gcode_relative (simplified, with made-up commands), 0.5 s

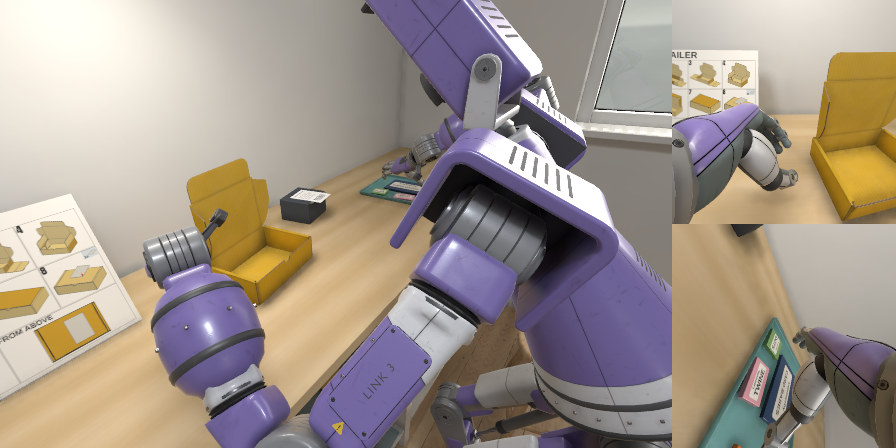R 412 -577 69, -5 -57 -82, 99 -15 5, 96, tips 15 -36 107, 21 130 107, 4 130 108, -13 130 105. L 566 212 141, 16 -56 -81, -99 -9 -13, 32, tips 15 -23 124, 24 -70 125, 6 -70 125, -10 -40 66. Base. Camera 55 566 516, 44 -77 -45, -88 -48 -4

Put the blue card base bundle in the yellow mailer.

T1 G91 G1 X6.3 Y-22.9 Z2.4 A5.6 B-4.9 C-16.6 S96.0
T1 M100 (thumb) -0.1 14.0 10.1
T1 M100 (index) -0.2 -15.4 11.6
T1 M100 (middle) 0.0 -15.7 12.1
T1 M100 (ring) -0.2 -16.2 11.7
T2 G91 G1 X0.0 Y0.0 Z0.0 A0.0 B0.0 C0.0 S32.2
